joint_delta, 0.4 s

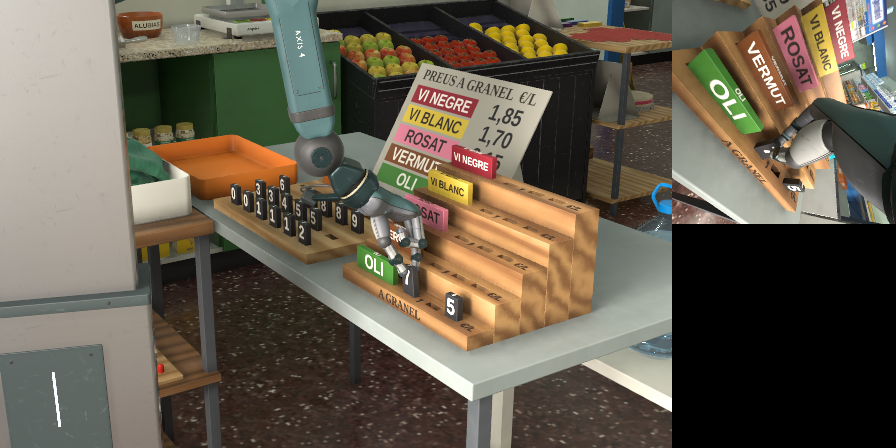R joints 94 56 114 -36 -32, 16 -535 850, -33 -18 -93, 36 -93 5, 1, tips 16 36 125, 16 58 126, 7 44 64. Torso joints 746. Base. Camera -1323 -152 1398, 93 -18 -33, -20 -98 -1

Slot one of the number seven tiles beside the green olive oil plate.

R505513490496493499t501509498i501492497m500500500 B500500500
